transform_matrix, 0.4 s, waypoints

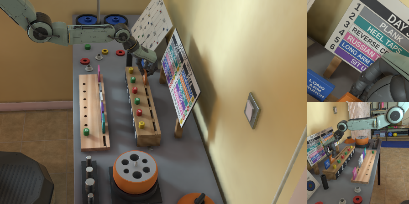R 752 194 129, 1 3 -100, 99 14 1, 2, tips 19 44 149, 31 65 150, 8 66 150, -14 52 68. Base. Camera 695 -1397 1254, 5 77 -63, 100 0 8
matrix: -0.136 0.991 0.010 0.752 0.990 0.136 0.029 0.194 0.028 0.014 -1.000 0.129; gripper: 0.002; thumb: 0.019 0.044 0.149; index: 0.031 0.065 0.150; middle: 0.008 0.066 0.150; ring: -0.014 0.052 0.068
base: 0.000 0.000 0.000

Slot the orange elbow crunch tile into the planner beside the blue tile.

matrix: -0.137 0.990 0.011 0.752 0.990 0.137 0.029 0.195 0.027 0.015 -1.000 0.121; gripper: 0.000; thumb: 0.022 0.064 0.142; index: 0.029 0.053 0.145; middle: 0.007 0.058 0.146; ring: -0.014 0.051 0.068
